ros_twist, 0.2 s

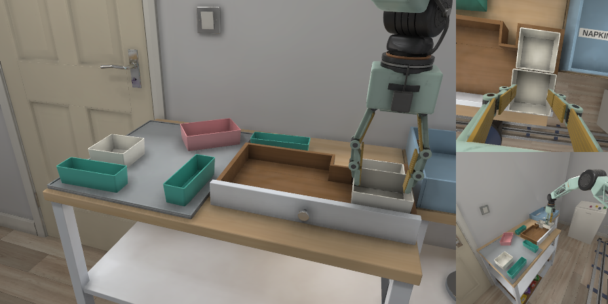R 907 -520 104, 0 1 -100, -1 -100 -1, 94. Base. Camera 147 -441 493, 85 31 -43, 34 -94 -1

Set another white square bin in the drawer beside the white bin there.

twist: {linear: {x: 0.000, y: -0.001, z: -0.081}, angular: {x: 0.00, y: 0.00, z: 0.00}}
gripper: {position: 0.094}
cmd_vel: {linear: {x: 0.000, y: 0.000}, angular: {z: 0.00}}
